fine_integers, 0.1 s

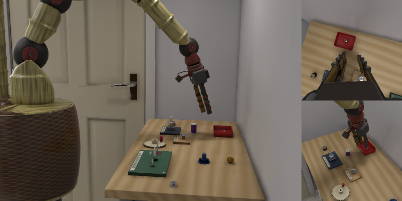R 704 -260 134, 30 -12 -95, -45 -89 -3, 38. Base. Camera -414 -1369 453, 58 79 -18, 81 -59 0
70432,-25979,13372,29711,-7107,5034,3829,0,0,0

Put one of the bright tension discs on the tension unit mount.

66609,-25528,12943,29834,-7266,4186,3829,6,3,0
